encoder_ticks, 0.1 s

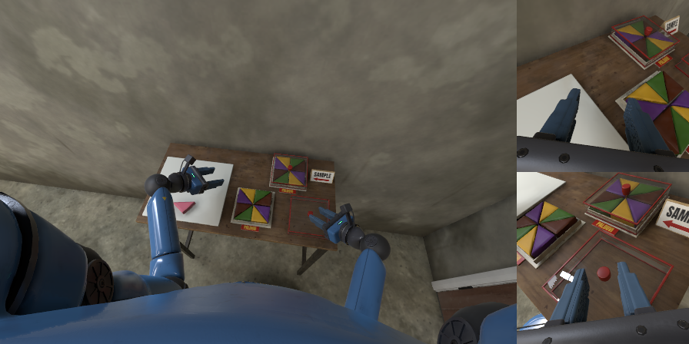R joints 19 -20 109 52 -68 105, 425 -163 82, 58 57 -58, 70 -71 0, 38. L joints 25 -2 98 -128 78 -74, 518 229 112, 58 -59 -57, -71 -70 0, 56. Torso joints 743. Base. Camera 99 9 855, 53 7 -85, 13 -99 0
2264,1822,3288,2636,1271,3248,38,2333,2020,3168,595,2932,1210,56,743,0,0,2048

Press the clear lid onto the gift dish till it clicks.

2262,1822,3288,2634,1272,3250,38,2397,2059,3138,606,2990,1178,56,743,0,0,2048
